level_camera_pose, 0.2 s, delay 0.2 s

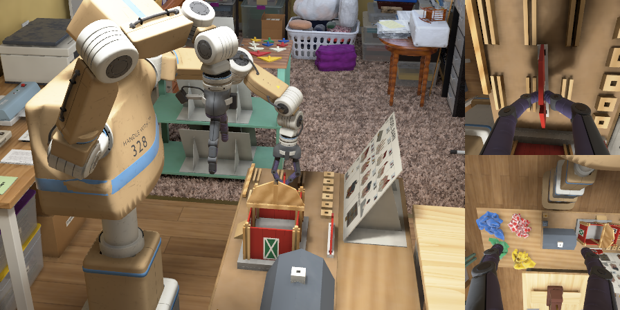R -38 646 1262, 0 100 0, 16 0 99, 126, tips 0 -74 146, 0 74 147. L 160 1108 1929, -6 100 0, 99 6 -9, 0, tips 0 9 145, 0 -7 146. Base. Camera 1181, -1 46 89, 100 1 0
R491662566500600500516500599126t500500500i500500500 L540777732494600500599506491000t500500500i500500500 B500500500

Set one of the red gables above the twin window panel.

R490661566500600500516500599126 L540773732494600500599506491000t500479487i500533479
